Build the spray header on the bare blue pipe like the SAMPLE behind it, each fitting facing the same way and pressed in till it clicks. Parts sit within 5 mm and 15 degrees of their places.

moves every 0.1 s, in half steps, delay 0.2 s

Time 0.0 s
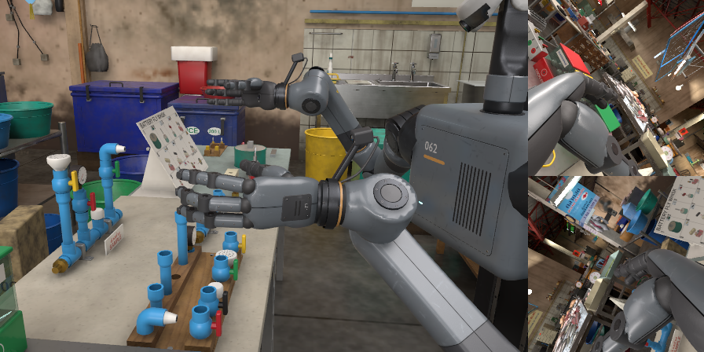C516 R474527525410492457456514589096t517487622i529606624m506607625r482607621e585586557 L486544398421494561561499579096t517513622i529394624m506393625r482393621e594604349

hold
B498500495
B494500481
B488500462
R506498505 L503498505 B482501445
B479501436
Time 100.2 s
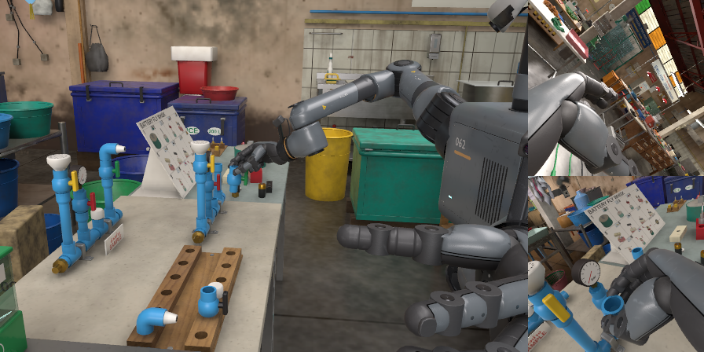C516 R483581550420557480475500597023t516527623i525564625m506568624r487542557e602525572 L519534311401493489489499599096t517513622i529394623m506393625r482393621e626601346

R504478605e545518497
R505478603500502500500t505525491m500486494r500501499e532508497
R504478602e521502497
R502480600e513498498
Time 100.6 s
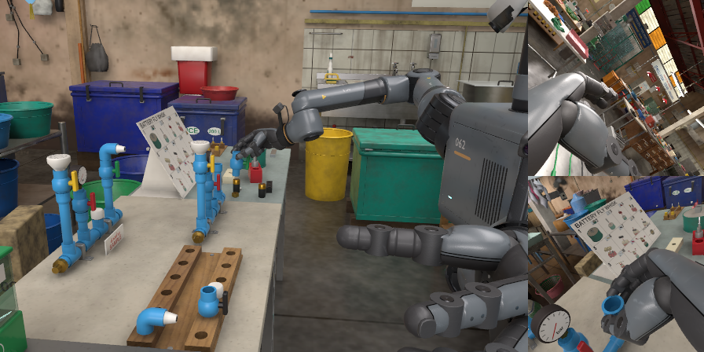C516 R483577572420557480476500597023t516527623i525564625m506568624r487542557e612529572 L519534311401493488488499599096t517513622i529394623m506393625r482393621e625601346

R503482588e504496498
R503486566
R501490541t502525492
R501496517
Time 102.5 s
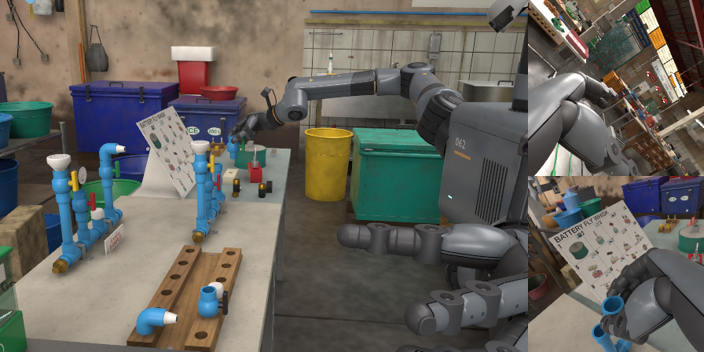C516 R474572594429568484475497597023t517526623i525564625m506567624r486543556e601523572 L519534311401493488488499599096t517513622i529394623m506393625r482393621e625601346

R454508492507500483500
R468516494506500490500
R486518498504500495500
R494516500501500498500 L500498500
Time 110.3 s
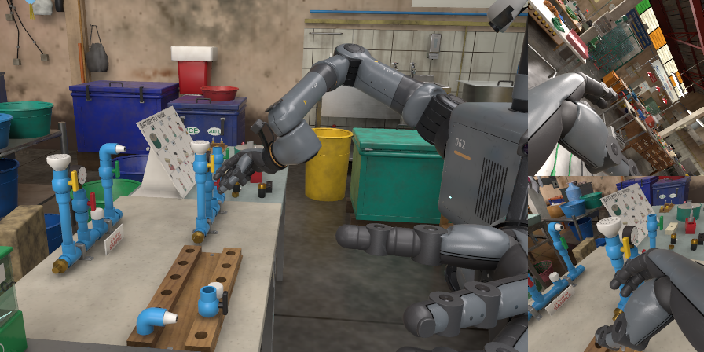C516 R477581497428568490484497599054t517512624i527582625m506582625r487540567e550514547 L519534311401494488488499599096t517513622i529394623m506393625r482393621e625601346

R484530398500502497500
R484530398500502497500
R484530398497502497500
R485530399
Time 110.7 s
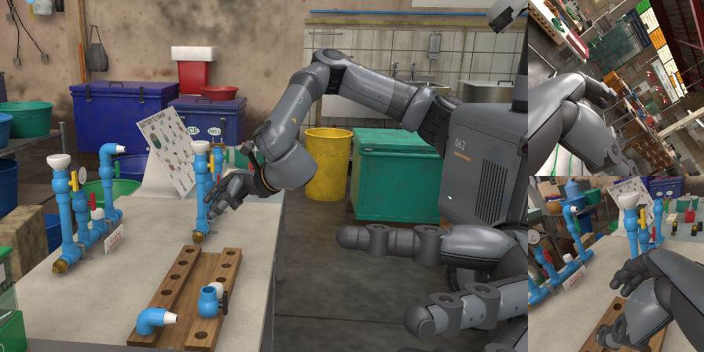C516 R473588474429570492487498599054t517512624i527582625m506582625r487540567e536518526 L519534311401494488488499599096t517513622i529394623m506393625r482393621e625601346

R485530399498502499500
R484530398500502497500
R484530398
R485530399498502499500
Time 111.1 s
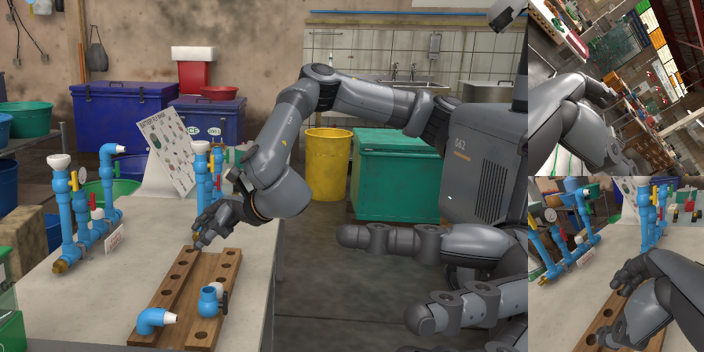C516 R470595452430571493489499599054t517512624i527582625m506582625r487540567e529526505 L519534311401493488488499599096t517513622i529394623m506393625r482393621e625601346

R485530399 L502500501
R485528405498502499500
R488522423
R489514445
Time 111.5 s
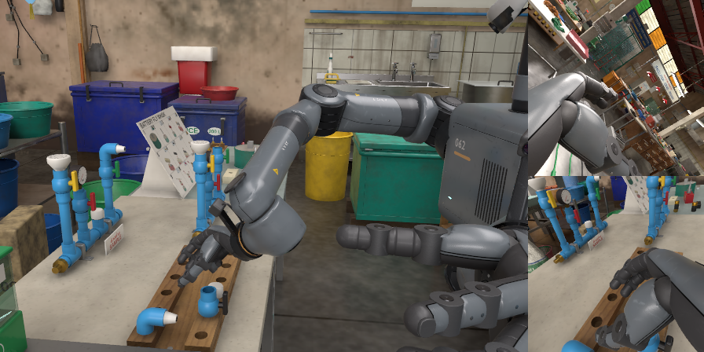C516 R467601430431572495491499600054t517512624i527582625m506582625r487540567e530536482 L519534311401493488488499599096t517513622i529394623m506393625r482393621e625601346

R494506473
R498502493
hold
L499500502
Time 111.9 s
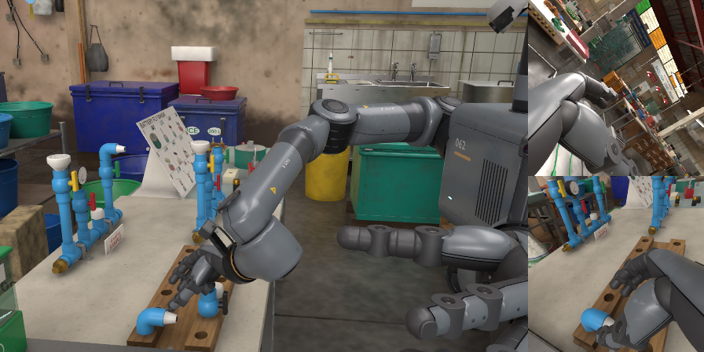C516 R466604422431572494491500600054t517512624i527582625m506582625r487540567e533539474 L519534311401493488488499599096t517513622i529394623m506393625r482393621e625601346

L500500500
hold
R494506500t500505500i500495500m500495500
R482522500499500504500
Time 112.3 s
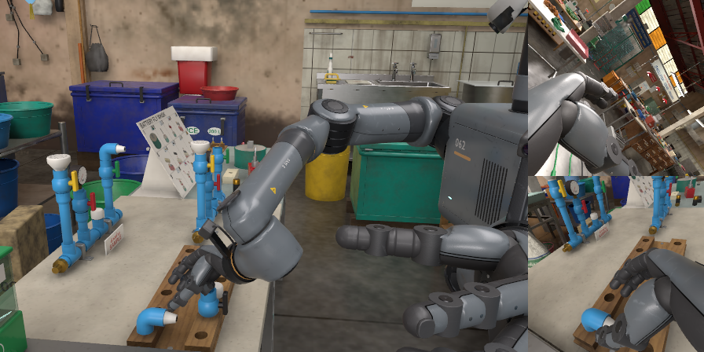C516 R466604423431572494491500600054t517512624i527582625m506582625r487540567e533539475 L519534311401493488488499599096t517513622i529394623m506393625r482393621e625601346

R473536500500500506500i500495500m500495500
R469538499500498506500t500504500i500495500m500494500
R470532498t500504500i499495500m500494500
R474526499t500504500i499495500m500494500
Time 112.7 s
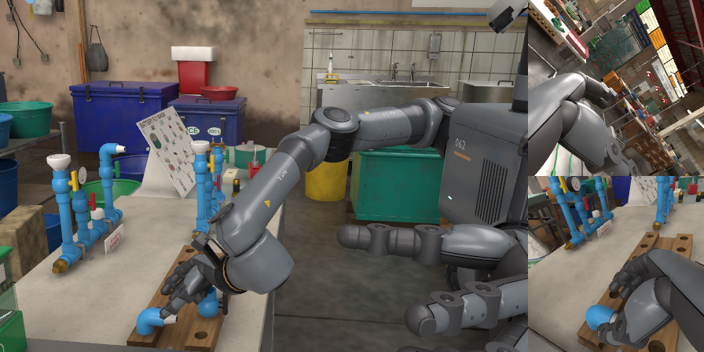C516 R460610422428570494491500600043t517517624i526576625m506576625r487540567e534545471 L519534311401494488488499599096t517513622i529394623m506393625r482393621e625601346

R482518500t500504500i499494500m500494500
Rt500505500i499494500m500494500
Rt500505500i499494500m500494500
R500498500t500505500i499494500m500494500
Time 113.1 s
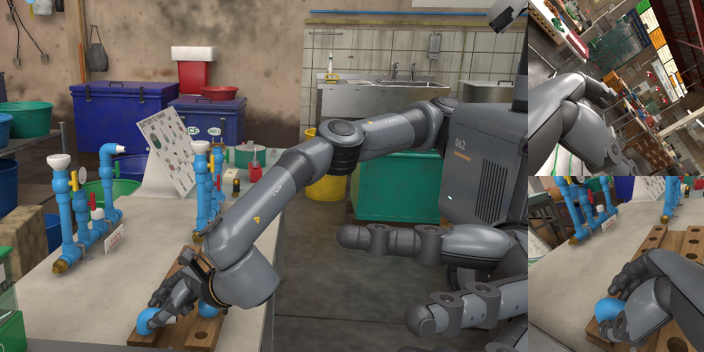C516 R456614422428569493490500600031t517522624i525569625m506568625r487540567e536549468 L519534311401493488488499599096t517513622i529394623m506393625r482393621e625601346

Rt500505500i499494500m500494500
Rt500506499i500497499m500497499
Rt501517495i499493497m500493496r500500498
Rt503527491i499488495m500489494r500500497
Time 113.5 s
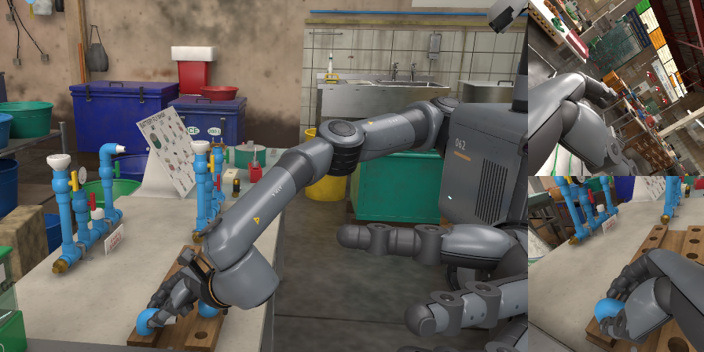C516 R456614422428569493490500600024t517523624i525565625m506564626r487540567e536549468 L519534311401493488488499599096t517513622i529394623m506393625r482393621e625601346

Rt503529489i499486495m500487493
Rt503529490i499485495m500485494r500500497
Rt503528490r500500497
R500488500
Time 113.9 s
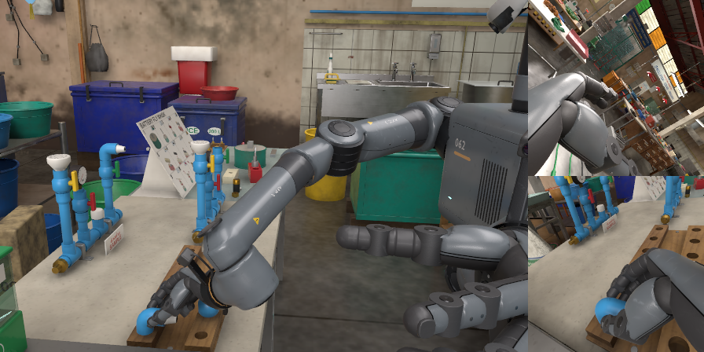C516 R456614422428569493490500600021t516527623i525564624m506564625r487540564e536549468 L519534311401493488488499599096t517513622i529394623m506393625r482393621e625601346

R503466500m500485493r500500497
R504448501
R506440505
R514442523r500501497
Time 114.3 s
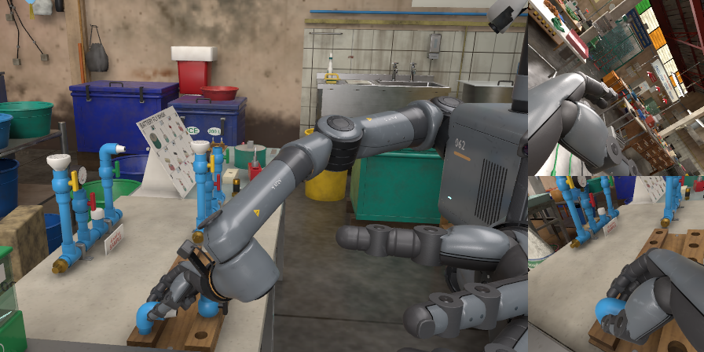C516 R457608422428569493490500600021t516527623i525564624m506564625r487540560e535544470 L519534311401493488488499599096t517513622i529394623m506393625r482393621e625601346

R534454552500502500500
R547468576
R551476590 L500498503
R550478595501502498500r500501499
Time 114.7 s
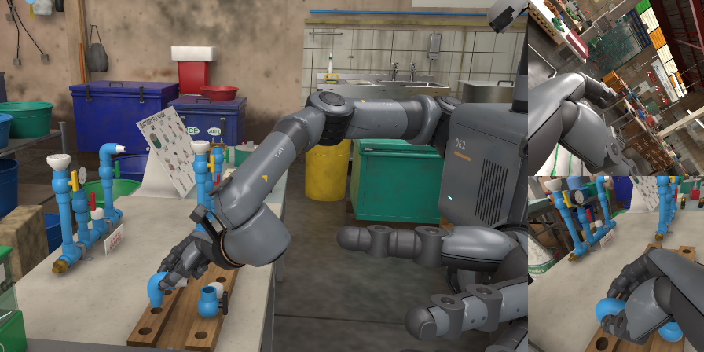C516 R463598432428569493491500600021t516527623i525564624m506564625r487541557e530533484 L519534311401493488489499599096t517513622i529394623m506393625r482393621e625601346

R550480595501504498500
R547480595
R541478595
R538478600
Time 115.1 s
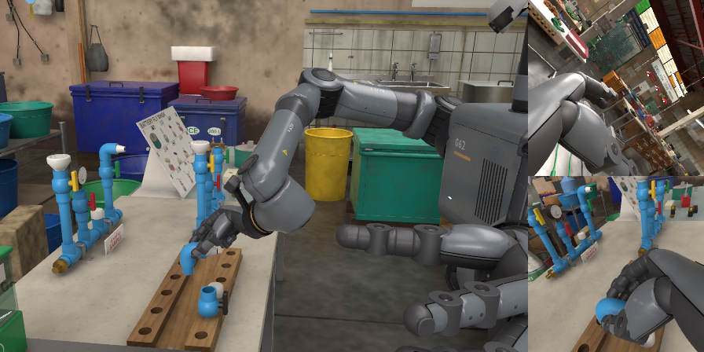C516 R474593452428569494492500600021t516527623i525564624m506564625r486542556e530524505 L519534311401493489489499599096t517513622i529394623m506393625r482393621e625601346

R535478603500504497500
R531478601
R525478602
R521478604501502498500
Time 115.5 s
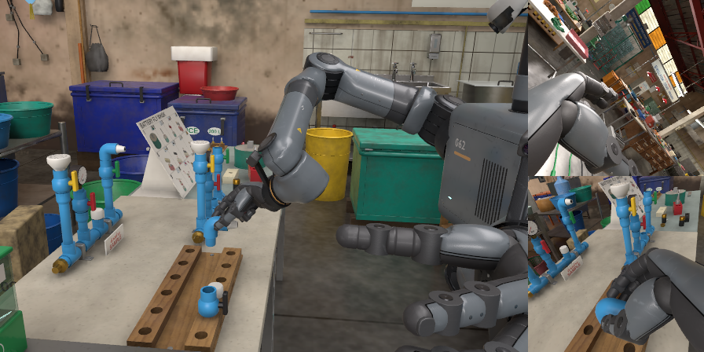C516 R481588474428570495493500600021t516527623i525564624m506564625r486542556e536517525 L519534311401493489489499599096t517513622i529394623m506393625r482393621e625601346

R518476604501504498500
R515476604
R509476604
R507474604500502500500t505528490m500484493r500501500
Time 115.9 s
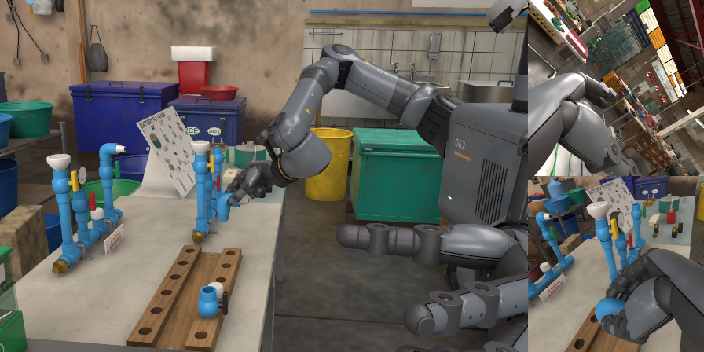C516 R485583496429570496494500600021t516527623i525564624m506564625r486542556e549513545 L519534311401493489489499599096t517513622i529394623m506393625r482393621e625601346

R504476605501504498500
R498476605
R495476605
R494474604500502500500
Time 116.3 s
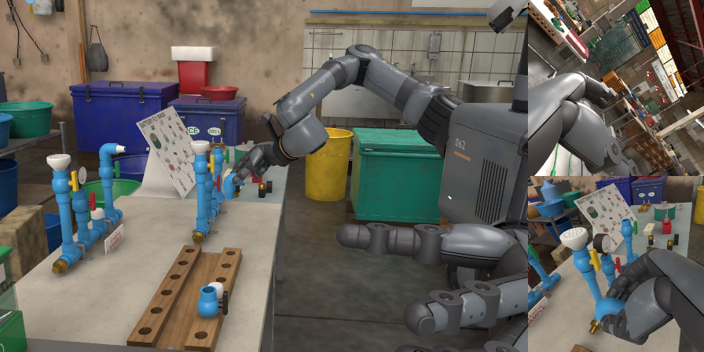C516 R485577519429571497496500600021t518527623i525564624m506564625r486543556e568514561 L519534311401493489489499599096t517513622i529394623m506393625r482393621e625601346

R494474604500504500500
R494474604
R494476604501502498500
R494476604
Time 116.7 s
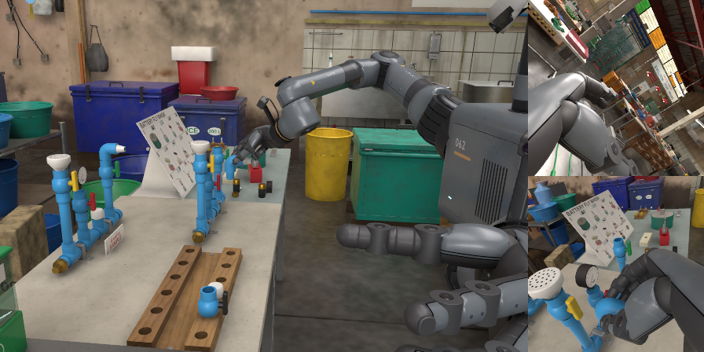C516 R484572541430571498497500600021t518527623i525564624m506564625r486543556e586519569 L519534311401493489489499599096t517513622i529394623m506393625r482393621e625601346

R494474604500502500500
R494474604500504500500
R494476604t502528490m500485493
R492476603500502500500e529512504
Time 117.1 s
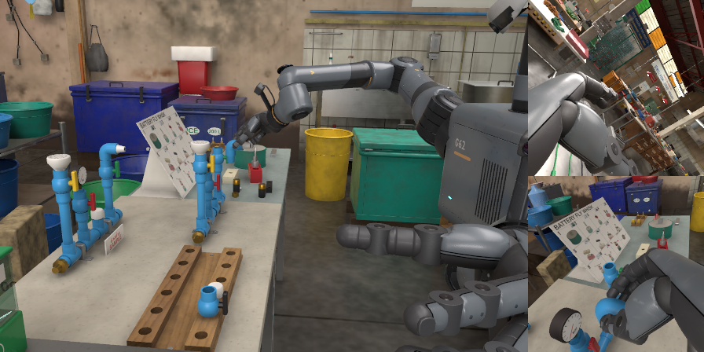C516 R482567564430572499499500600021t518527623i525564624m506564625r486543556e598521571 L519534311401493488489499599096t517513622i529394623m506393625r482393621e625601346

R494476601e519512503
R494478588500502500500e511508502
R497484567
R498490541
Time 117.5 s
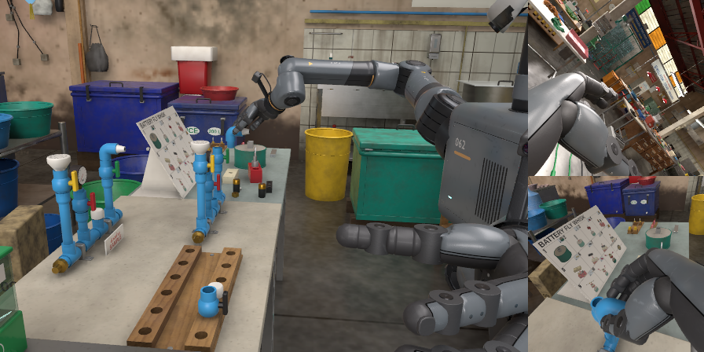C516 R481562585430572500500500600021t517527623i525564624m506564625r486543556e602523572 L519534311401493489489499599096t517513622i529394623m506393625r482393621e625601346

R498494517
hold
hold
hold
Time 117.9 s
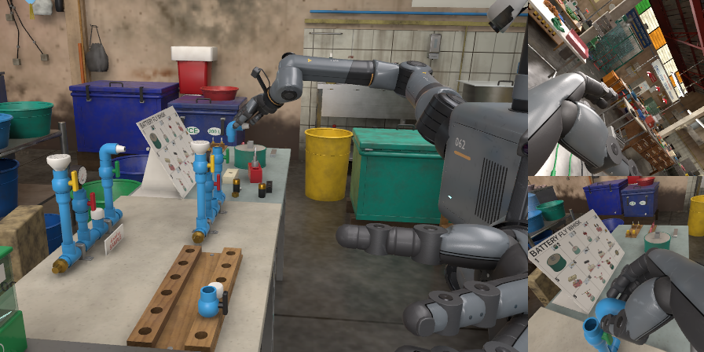C516 R480560591430572500500500600021t517527623i525564624m506564625r486543556e602524572 L519534311401493488488499599096t517513622i529394623m506393625r482393621e625601346

hold
hold
R501500498
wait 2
R500500500
hold
R497500500500500497500
R486500501498498493500
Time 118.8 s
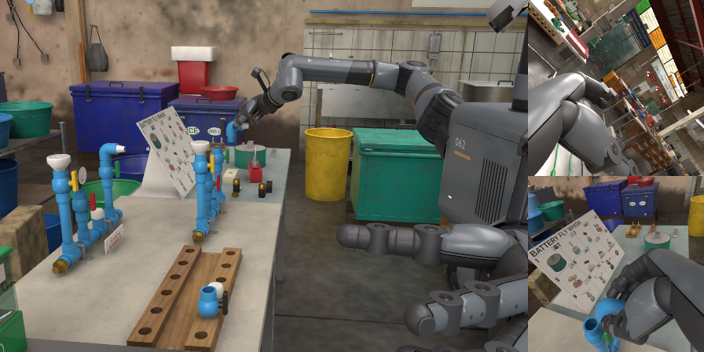C516 R480560591430572500500500600021t517527623i525564624m506564625r486543556e603524572 L519534311401493488488499599096t517513622i529394623m506393625r482393621e625601346

R470500500499496489500
R455500503500496482500
R449502503499496477500
R458508503499496480500
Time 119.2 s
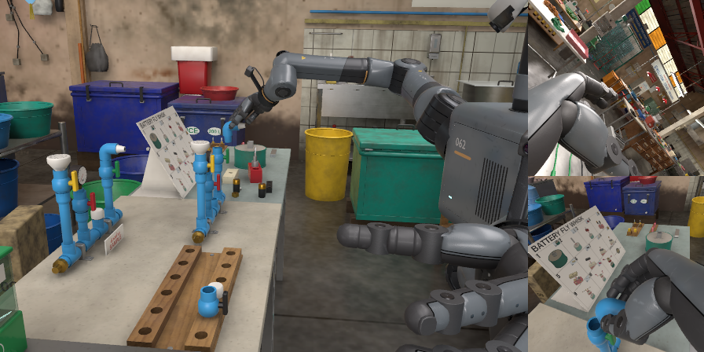C516 R475561591437578498498500600021t517527623i525564624m506564625r486543556e595521571 L519534311401493488488499599096t517513622i529394623m506393625r482393621e625601346

R472514502499496489500
R487516502501498496500
R494516500
R494510500
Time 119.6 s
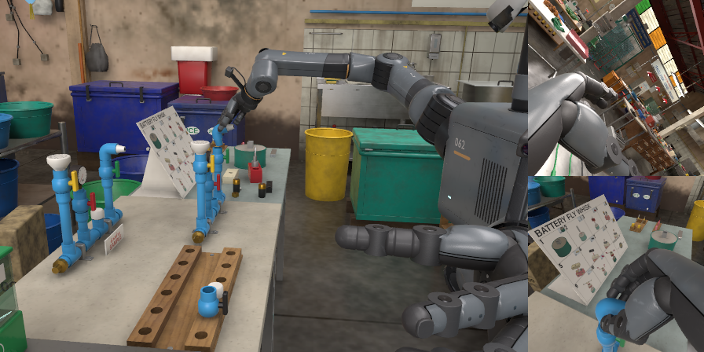C516 R468564592445584497496501600021t517527623i525564624m506564625r486543556e585518569 L519534311401493488488499599096t517513622i529394623m506393625r482393621e625601346

R492506501499500502500
R498506499498500511500
R511508499499500523500
R520512502499500528500
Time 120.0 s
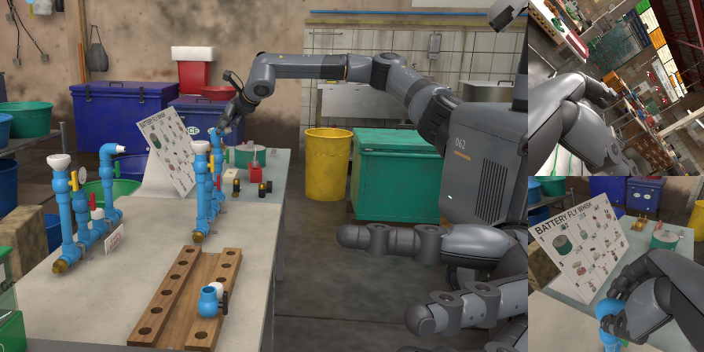C516 R467566591442582496496502600021t517527623i525564624m506564625r486543556e585519569 L519534311401494488488499599096t517513622i529394623m506393625r482393621e625601346

R518516500499500526500
R510512498500500516500
hold
hold
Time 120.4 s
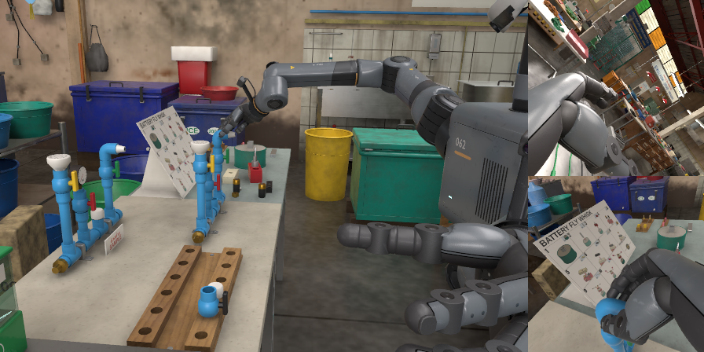C516 R470568592429571496496502600021t517527623i525564624m506564625r486543556e593521571 L519534311401493488488499599096t517513622i529394623m506393625r482393621e625601346

L501500498
hold
hold
R500498500
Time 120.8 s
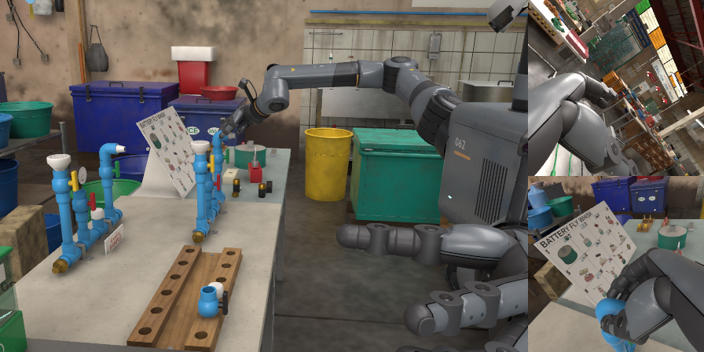C516 R470568591429571496495501600021t517527623i525564624m506564625r486543556e593521571 L519534311401493488488499599096t517513622i529394623m506393625r482393621e625601346

hold
R502498501
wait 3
R500510500t506540482i498480493m500478488
R500522500t507547475i498476490m500474485
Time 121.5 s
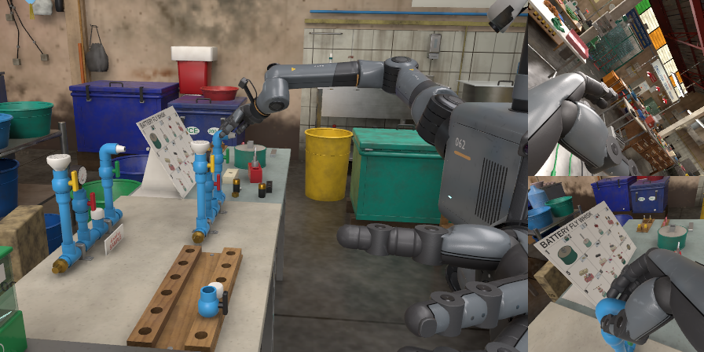C516 R470568592429571496495501600021t517527623i525564624m506564625r486543556e593521571 L519534311401493488488499599096t517513622i529394623m506393625r482393621e625601346

R500526500t508549473i498474489m500472484
R501530498
R500540500
R497546503t507549473i498473489m500474486
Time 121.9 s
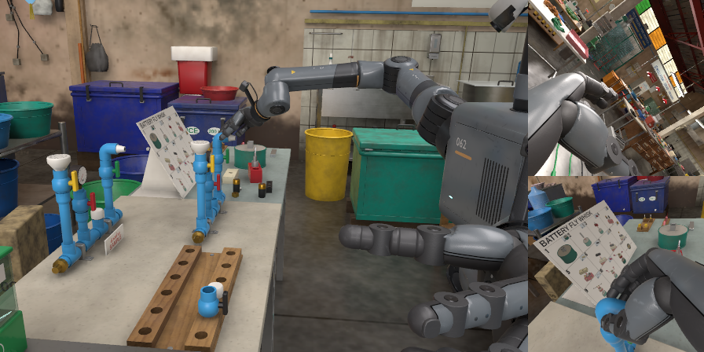C516 R470570591428569496496501600020t517528623i525563624m506564625r486543556e592521571 L520534311401493488489499599096t517513622i529394623m506393625r482393621e625601346

R495546503
hold
hold
R496532505
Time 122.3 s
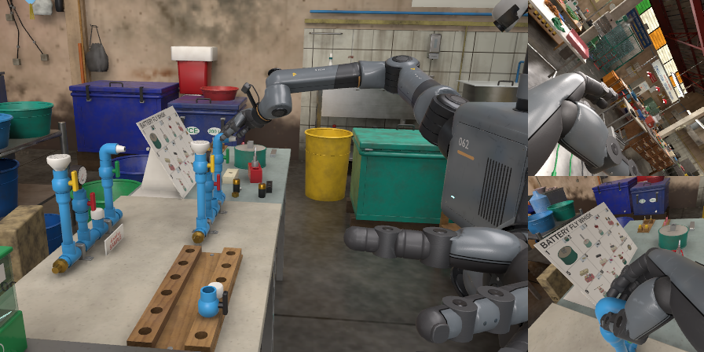C516 R470570591427568497496500600020t518528623i525564625m506564625r486543556e592521571 L520534310401493489489499599096t517513622i529394623m506393625r482393621e625601346

R497516503
R496504502
R497494500
R500492500
L499498502
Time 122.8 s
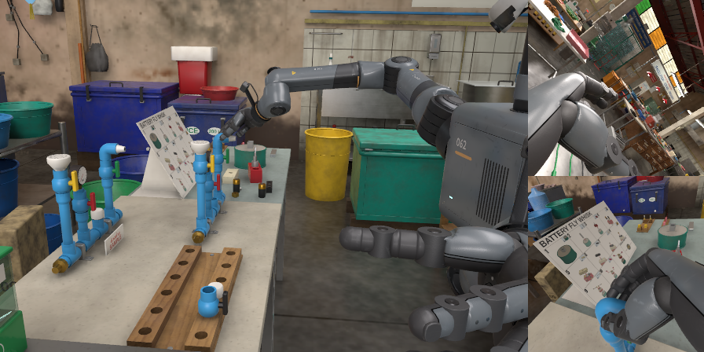C516 R470570591429570496496501600020t517528623i525563625m506564625r486543556e593521571 L519534311401493488488499599096t517513622i529394623m506393625r482393621e625601346

R503494500 L500500500
hold
R503494500t506539483i498480492m500479490
Rt502514496i499493498m500492497
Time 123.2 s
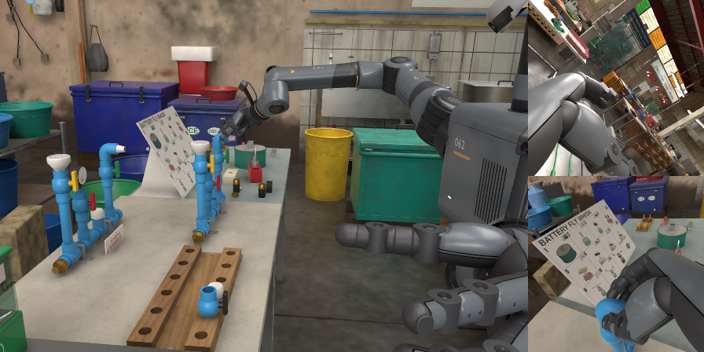C516 R470570592429571496496501600019t516528623i525563625m506564625r486543556e593521571 L519534311401494488488499599096t517513622i529394623m506393625r482393621e625601346

Rt500499500i500501500m500501500
Rt500499500i500501500
Rt500499500i500502500m500502500
Rt500499499i500503500m500502499
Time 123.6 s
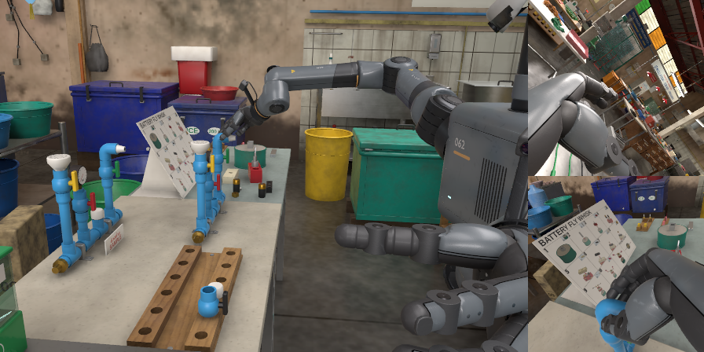C516 R470569592429570496496501600024t515525623i525564625m506567626r486543556e593521571 L519534311401493488488499599096t517513622i529394623m506393625r482393621e625601346

Rt501496500i501506500m500504499r500499502
R498502499t501492500i501510500m500510499r500499505 L501500498
Rt501488500i501514499m500513499r500499505
Rt501489500i501513499m500511499r500499505
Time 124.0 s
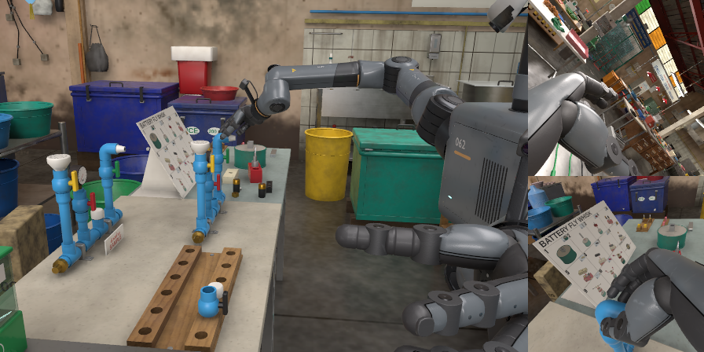C516 R470569592429570496496501600033t516522623i526570625m506572625r487542558e593521571 L519534311401493488488499599096t517513622i529394623m506393625r482393621e625601346

Rt500493500i501508500m500506500r500499505
Rr500499504
Rr500499503
Rr500499502
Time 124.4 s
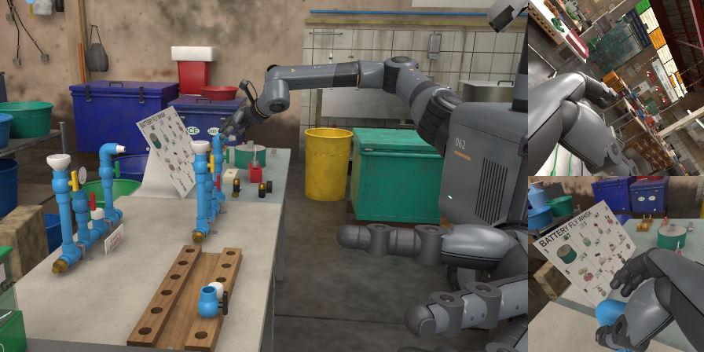C516 R470569592429571496496501600055t517511623i527582625m506582625r487541565e593521571 L519534311401493488488499599096t517513622i529394623m506393625r482393621e625601346

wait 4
R503496500
R517484499
R532470497
R540462476
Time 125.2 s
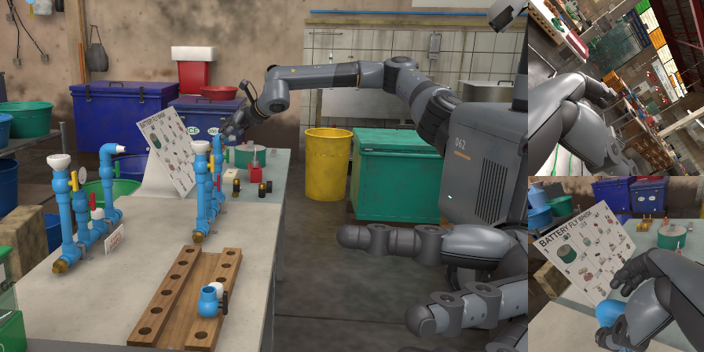C516 R471568591429571496496501600055t517511623i527582625m506582625r487540567e595521571 L519534311401493488488499599096t517513622i529394623m506393625r482393621e625601346

R538464454e537514503
R524478425
R511496403500498497500
R506508393
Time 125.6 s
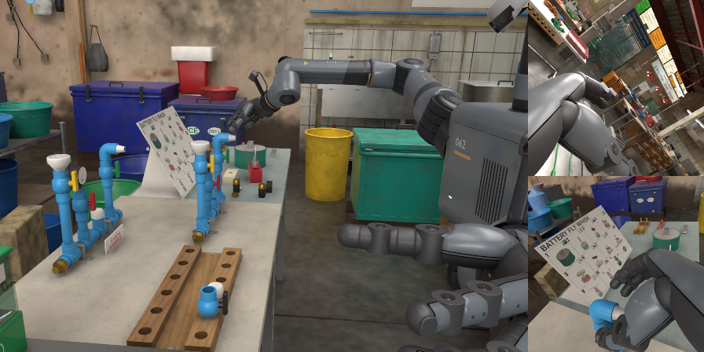C516 R479561585429570496496501600055t517511623i527582625m506582625r487540567e602523572 L519534311401493488488499599096t517513622i529394623m506393625r482393621e625601346

R506512393
R506514396500500497500
R506520396500498497500
R506524396500498497500
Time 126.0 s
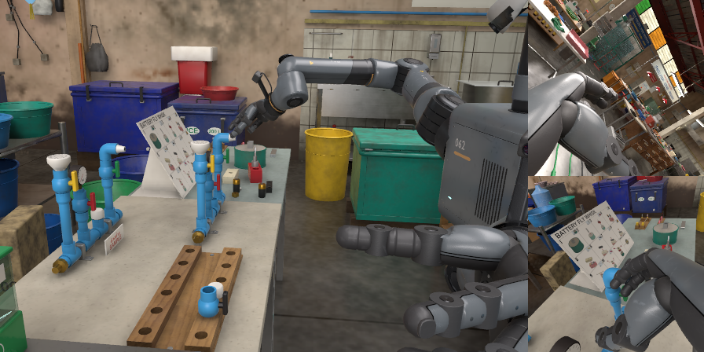C516 R480562562430571496495501600055t517511623i527582625m506582625r487540567e596521571 L519534311401493488488499599096t517513622i529394623m506393625r482393621e625601346

R506526399
R506528399e434480482
R505532400500498497500e427476473
R505534400
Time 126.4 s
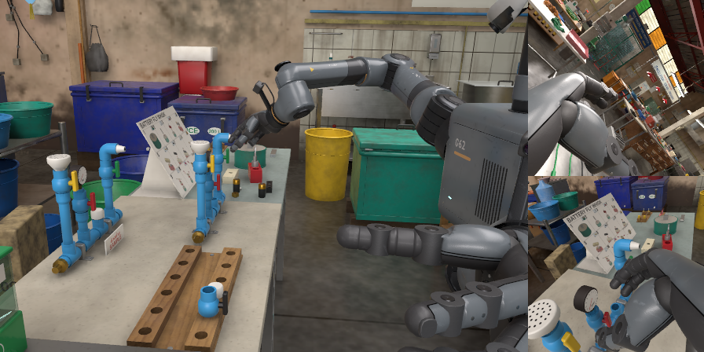C516 R482568540431572495494501600055t517511623i527582625m506582625r487540567e584517568 L519534311401493488488499599096t517513622i529394623m506393625r482393621e625601346

R506538402
R506540402500498497500
R505542403
R507544405
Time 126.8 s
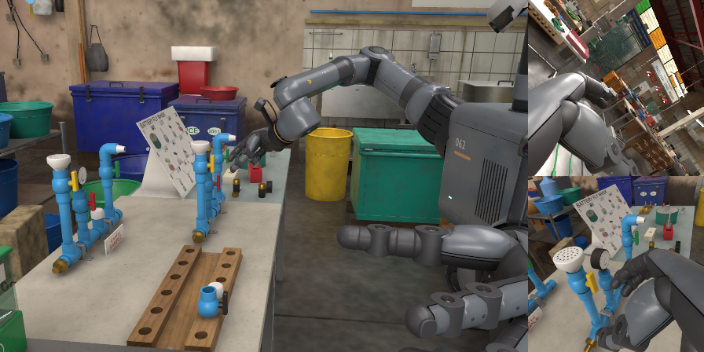C516 R484576518432573495494501600055t517511623i527582625m506582625r487540567e566514560 L519534311401493488488499599096t517513622i529394623m506393625r482393621e625601346

R507544405500498497500e418504430
R505546406e421506423
R505546406
R507546407501500498500
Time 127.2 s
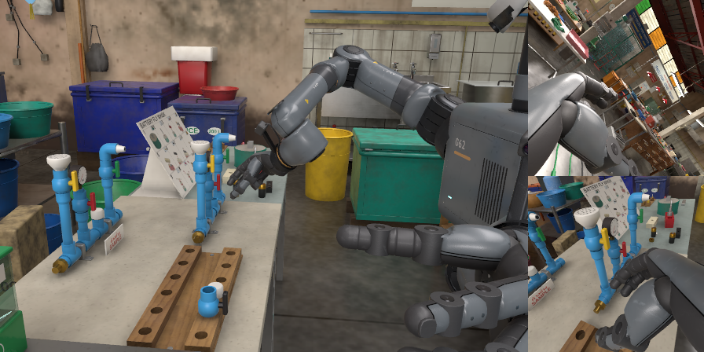C516 R485585498434575495493501600055t517511623i527582625m506582625r487540567e548515545 L519534311401493488488499599096t517513622i529394623m506393625r482393621e625601346

R508546406500498497500
R507544405500498497500
R505544406
R507546407500498497500
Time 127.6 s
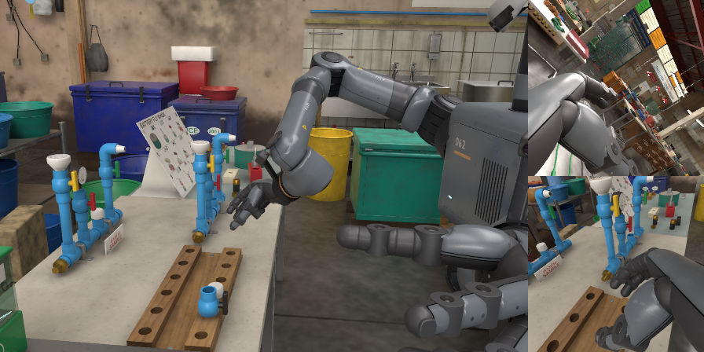C516 R487595477435576495492500600055t517511623i527582625m506582625r487540567e535521526 L519534311401494488488499599096t517513622i529394623m506393625r482393621e625601346

R506542412
R505534430
R505522451
R503512476
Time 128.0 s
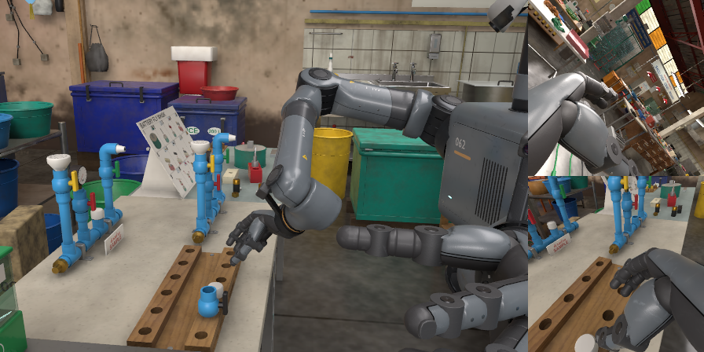C516 R488605458436577495492500600055t517511623i527582625m506582625r487540567e529530508 L519534311401494488488499599096t517513622i529394623m506393625r482393621e625601346

hold
hold
hold
hold
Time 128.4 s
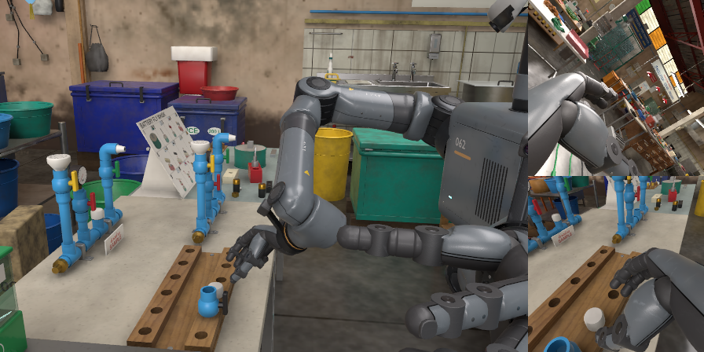C516 R489607453436576495492500600055t517511623i527582625m506582625r487540567e528531505 L519534311401493488488499599096t517513622i529394623m506393625r482393621e625601346

hold
R486514498501498498500t500506500i500495500m500495500
R473528497
R470536498502498501500i500495500m500495500
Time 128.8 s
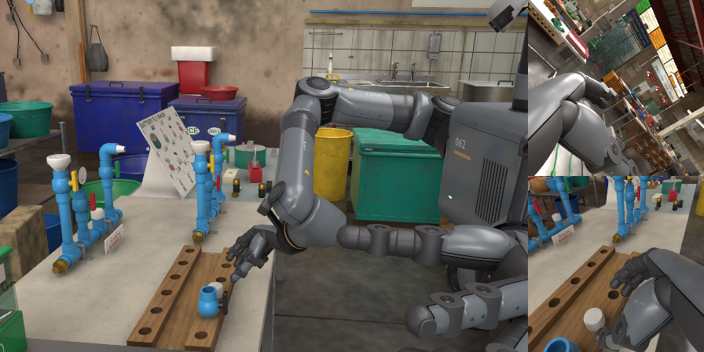C516 R488608453436577494491500600054t517512623i527581625m506582625r487540567e528532505 L519534311401493488488499599096t517513622i529394623m506393625r482393621e625601346

R470534498t500504500i500495500m500495500
R476530497t500504500i500495500m500495500
R480524498i500495500m500495500
R487516499t500504500i499495500m500495500
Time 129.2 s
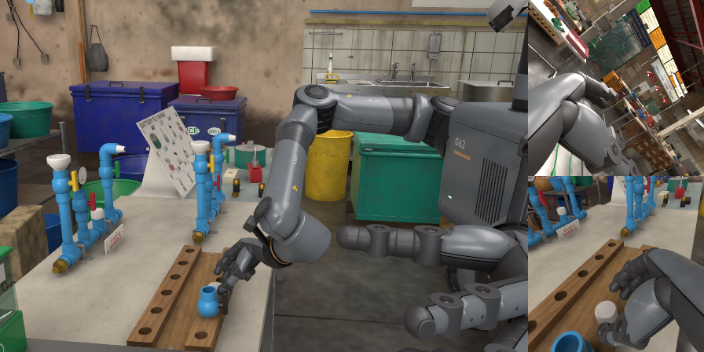C516 R481616452436576494490499600040t517518623i526575625m506575625r487540567e528536502 L519534311401494488488499599096t517513622i529394623m506393625r482393621e625601346

Ri499495500m500494500
Rt500504500i499495500m500494500
R502498501t500504500i499494500m500494500
Rt500504500i499494499m500500499
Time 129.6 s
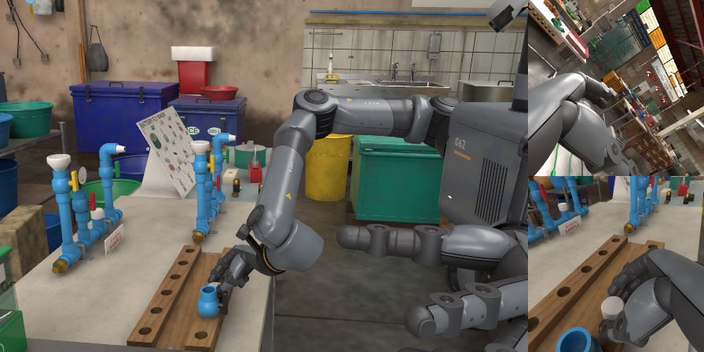C516 R480618452436576494490499600031t517522623i525569625m506569625r487540567e528538501 L519534311401493488488499599096t517513622i529394623m506393625r482393621e625601346

Rt501500500i500499500m500498499
Rt501510498i500495499m500494498r500500499
Rt502520494i499490497m500489496r500500497
R501496498
